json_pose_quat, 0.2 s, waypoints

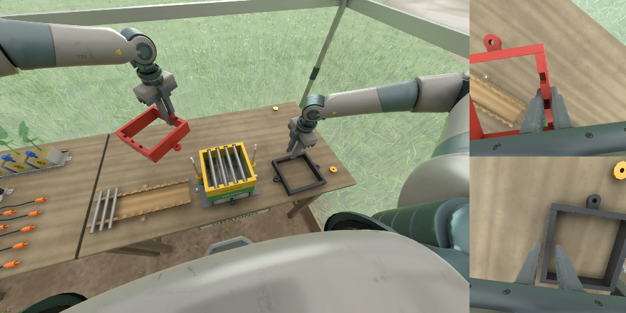R 478 -386 57, 0 -1 -100, -100 -5 0, 28. L 650 109 220, 0 -1 -100, 68 -73 1, 14. Base. Camera 126 -19 656, 55 -14 -82, -25 -97 0
{"right": {"position": [0.478, -0.386, 0.057], "rotation": [0.002, 0.725, -0.689, 0.002], "gripper": 0.028}, "left": {"position": [0.650, 0.109, 0.220], "rotation": [0.004, 0.930, 0.367, 0.001], "gripper": 0.014}, "base": [0.000, 0.000, 0.000]}

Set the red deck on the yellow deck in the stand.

{"left": {"position": [0.624, 0.064, 0.271], "rotation": [0.001, 0.887, 0.462, -0.002], "gripper": 0.000}}
